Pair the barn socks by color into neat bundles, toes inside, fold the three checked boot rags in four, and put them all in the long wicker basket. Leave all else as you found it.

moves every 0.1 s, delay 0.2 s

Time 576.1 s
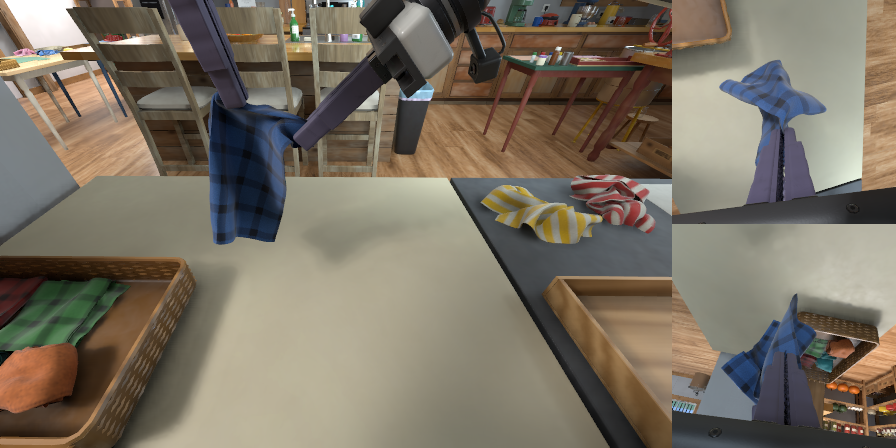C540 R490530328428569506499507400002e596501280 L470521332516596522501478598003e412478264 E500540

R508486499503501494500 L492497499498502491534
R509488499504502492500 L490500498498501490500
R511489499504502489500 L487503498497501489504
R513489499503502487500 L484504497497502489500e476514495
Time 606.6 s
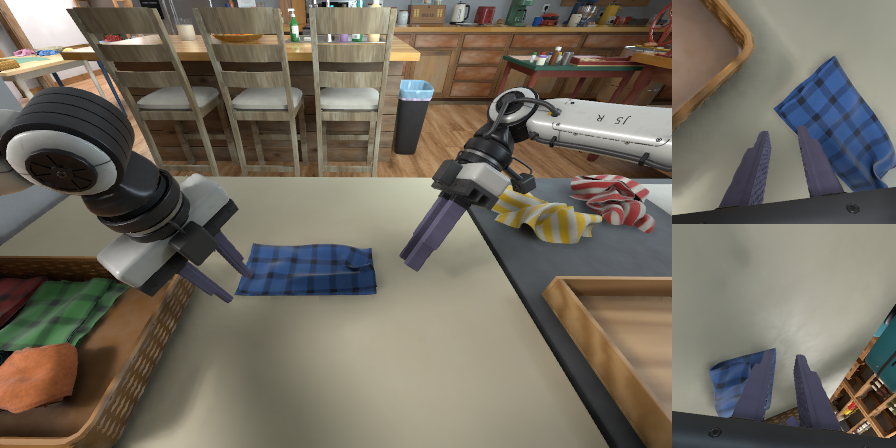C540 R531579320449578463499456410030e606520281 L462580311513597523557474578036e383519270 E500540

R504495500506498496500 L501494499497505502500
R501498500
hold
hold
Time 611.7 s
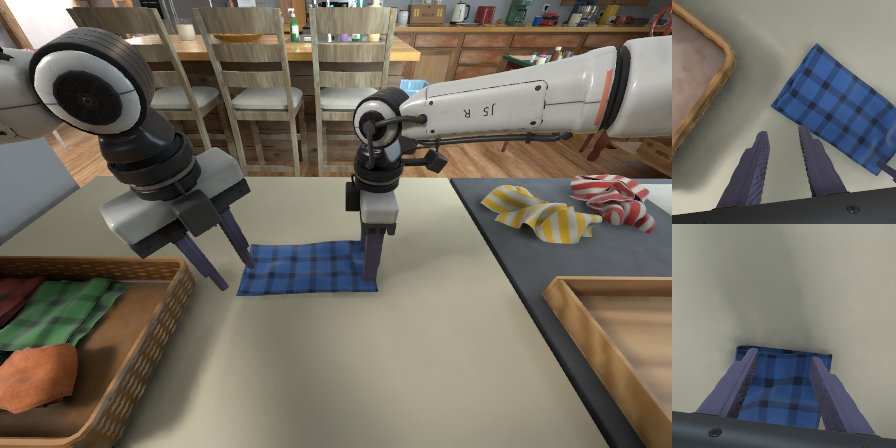C540 R515591331500600500499500400059e576506290 L464576312510599513572484568040e388517274 E500540

R512481495502498500500 L505499507499509502500
R517481493503498500496 L506499507499509502504
R522482491503498500500 L508500509500509502500
R525482490504497499497 L511501511499510502500
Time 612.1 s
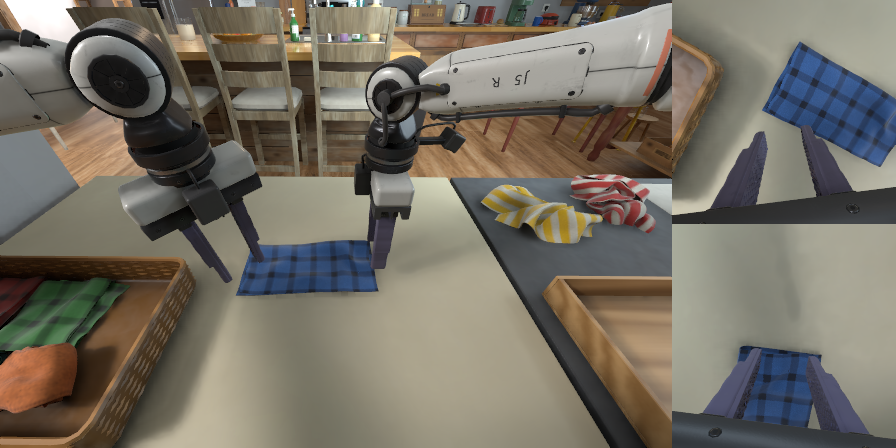C540 R520582330500600502501502400050e582500285 L466575314509599510580487558046e392516278 E500540

R526483489504497499500 L513502513499511502500
R527484489503497500496 L515502513499511502504
R527486489503497500500 L516503514499511502500
R525488489503497499500 L516503514499511502500
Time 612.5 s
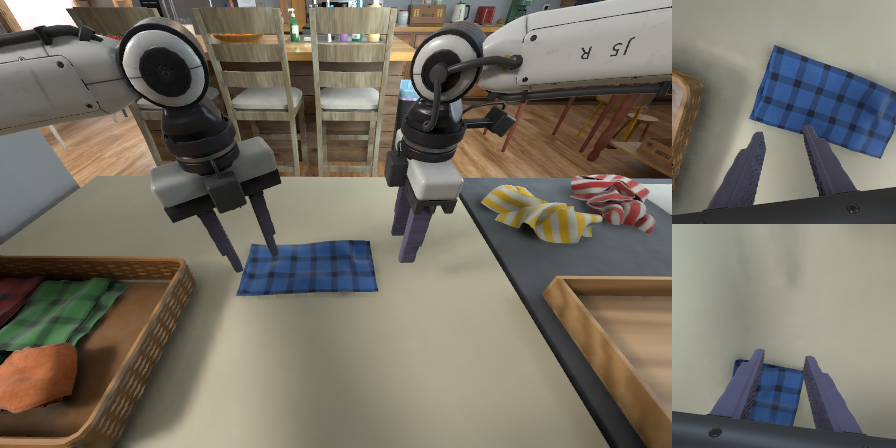C540 R531575325500600509505509401043e595496277 L471575319507600507589490545050e400517283 E500540

R521490490503498499500e520495482 L514504513499510502500
R519493491503498499496e518496483 L514504512500510502503
R519495491502497499500 L513506510500510502500
R519496490502497499500 L512509508499509501500
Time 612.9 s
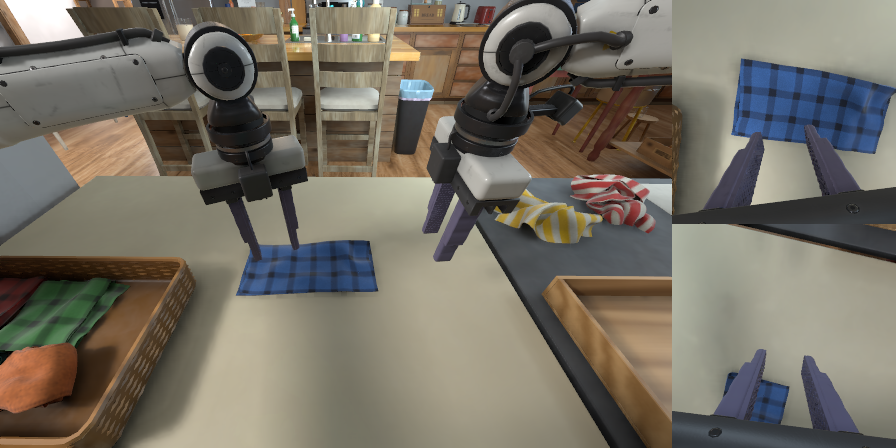C540 R541570321500599514509514401039e605495269 L477577325505600503595494530053e409517289 E500540

R517495491503497499500 L512512508499508501500
R516496492503497499496 L512513508500508501500
R513497493502498499500 L512513507500508502500
R509498495502498499500 L510512506500508502503e515502505
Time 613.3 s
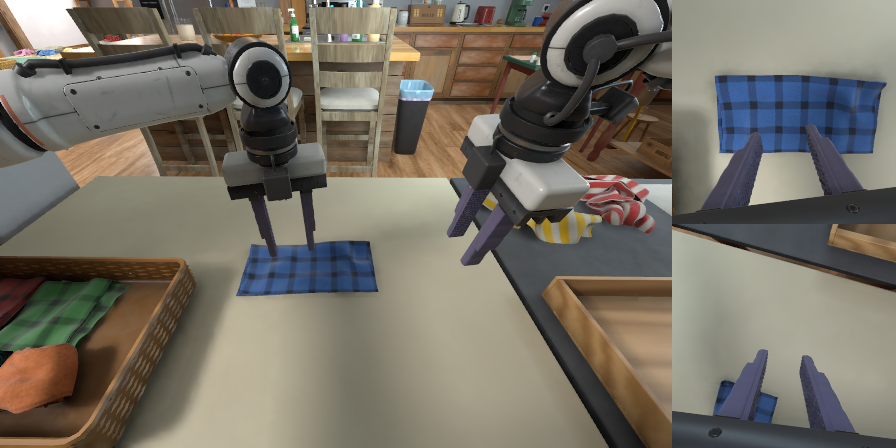C540 R549568317500598519514518403035e613497262 L483581329503600501599497516053e416520292 E500540

R505499497 L508510505499508501500
L506507504499507501500
L503505502500504501500
hold
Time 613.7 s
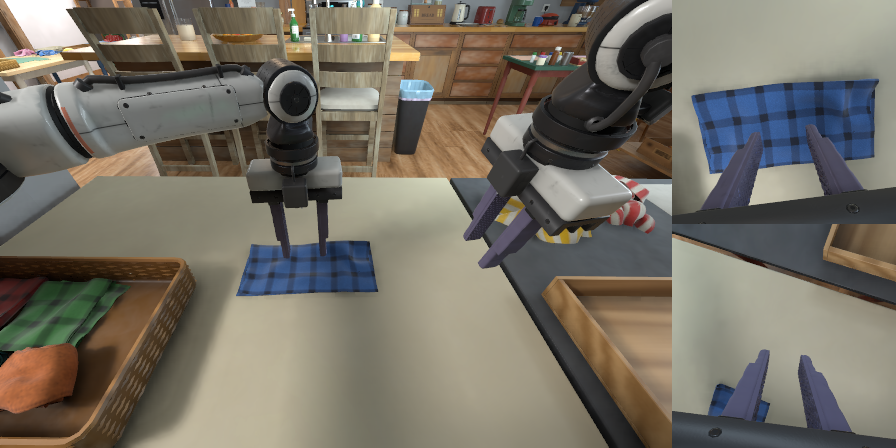C540 R553567315500598521517521404036e616498260 L487586332501600500600499504056e422521294 E500540

hold
L500500500500500500500
hold
hold
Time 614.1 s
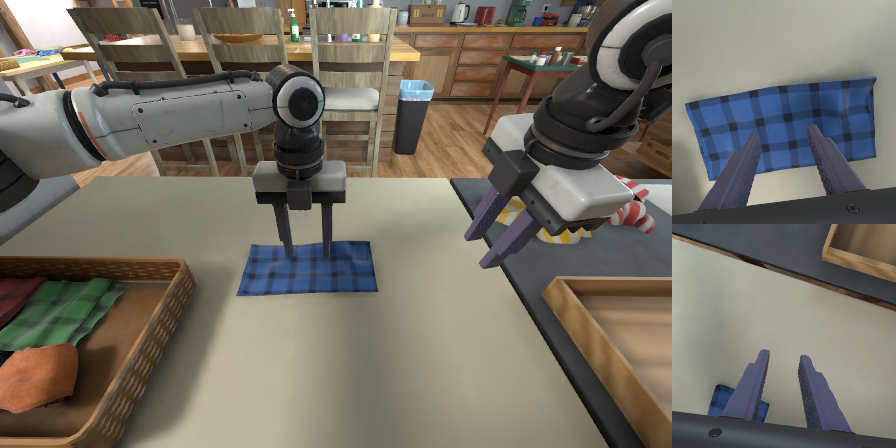C540 R553567315500598521517521404036e615498260 L488587332500600500600500502056e423522294 E500540

L500503499
L500507499
L500510499
L501512499500499500500
L501512499
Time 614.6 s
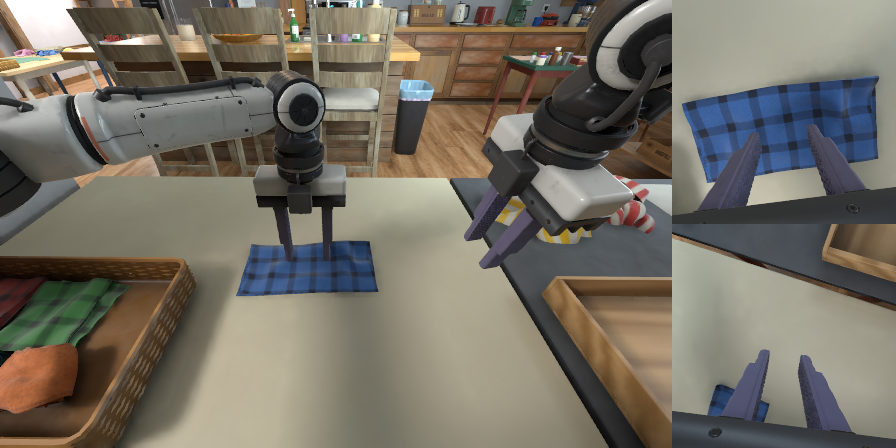C540 R553567315500598521517521404036e615498260 L488589331500600500600500502056e422523294 E500540

L501512499
L500510500
L500508500
hold
